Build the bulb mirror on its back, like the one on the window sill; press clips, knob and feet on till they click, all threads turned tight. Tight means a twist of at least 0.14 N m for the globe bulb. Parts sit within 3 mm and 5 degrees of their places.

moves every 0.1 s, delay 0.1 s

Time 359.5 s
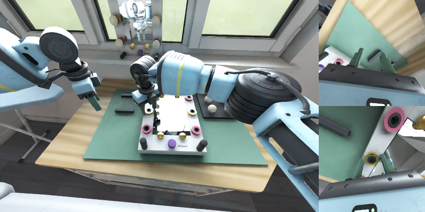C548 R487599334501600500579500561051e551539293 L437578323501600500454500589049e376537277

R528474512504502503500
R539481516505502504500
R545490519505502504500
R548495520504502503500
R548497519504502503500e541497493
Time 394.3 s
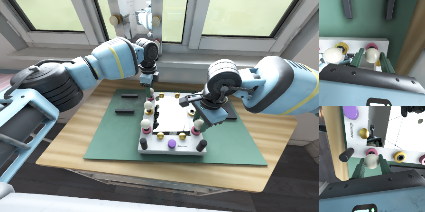C548 R539592307501600499470501595039e609541278 L487593357501600500514500599046e433541302

R500503500500520500500 L500500500500447500500e501498501
R500502500500539500500 L500500500499447500500
R500502500500548499500 L500500500500448500500
R500502500500550499500e498498501 L500501500500448500500
R500502501500550499500 L500501500500448500500
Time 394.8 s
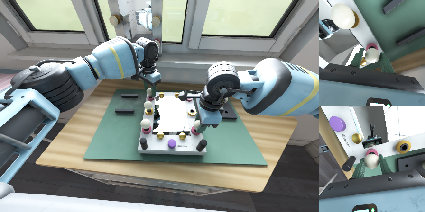C548 R539593307501600499526501597039e609541278 L487593357500600500419500559046e433541302

R500502501501550500500 L500500501500448500500e499498499
R500502501501550500500 L500500500500448500500
R500502501501550499500 L500500500500448500500
R500502501500550499500e499497500 L500500501499448500500e500499499
R500502501500551499500 L500500501499448499500
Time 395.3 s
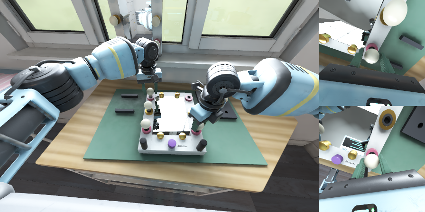C548 R538593307500600498589500546039e609541278 L487593357500600501403500475046e433541302

R501502501501551499500 L500500500500448500500
R501502501501550499500 L500501500500448500500
R501502501500550499500 L500500500500448500500e499498500
R501502501500550499500 L500500500500448500500
R501502501500550499500e498497501 L500500501500447500500
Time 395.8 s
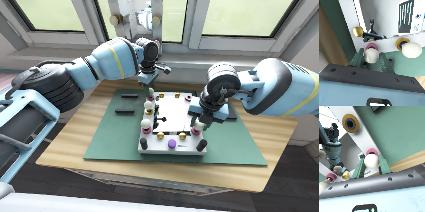C548 R538593307500600499590500456039e609541278 L487593357501600500466500406046e433541302

R501502501500550499500 L500501501500451500489
R502502501500550499500 L500500500500471500500
R502502501499547499500
R502502501499530499500
hold
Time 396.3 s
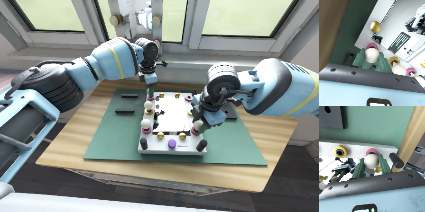C548 R538594307500600499521499402039e609541278 L487593358501600501531500405038e433542302

R502502500500503499500
hold
hold
R500500500500500500500
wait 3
R501501500500499500510 L501501499499522500500
